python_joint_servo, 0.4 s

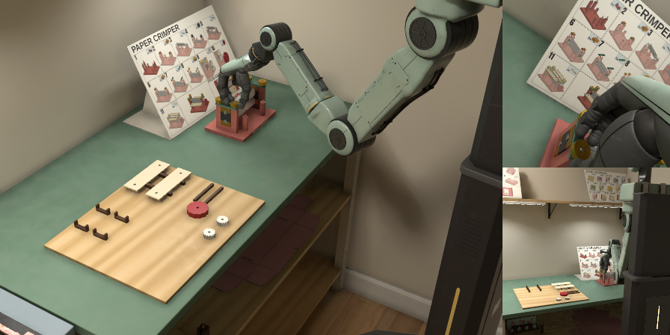R joints 13 25 98 7 -87 -10, 701 -99 124, 0 0 -100, 100 -2 0, 28, tips 20 33 148, 31 80 150, 8 80 150, -13 49 80. Torso joints 637. Base. Camera -440 1326 1099, 50 -67 -55, -79 -62 3
arm.servo_j([0.229, 0.434, 1.719, 0.124, -1.520, -0.174])
arm.gripper.move(0.028)
arm.move_thumb(0.020, 0.033, 0.148)
arm.move_index(0.031, 0.080, 0.150)
arm.move_middle(0.008, 0.080, 0.150)
arm.move_ring(-0.013, 0.049, 0.080)
torso.move(0.637)
base.move(0.000, 0.000, 0.000)

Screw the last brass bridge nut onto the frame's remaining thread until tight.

arm.servo_j([0.229, 0.433, 1.719, 0.124, -1.519, -0.174])
arm.gripper.move(0.019)
arm.move_thumb(0.020, 0.037, 0.148)
arm.move_index(0.031, 0.075, 0.150)
arm.move_middle(0.008, 0.075, 0.150)
arm.move_ring(-0.013, 0.049, 0.079)
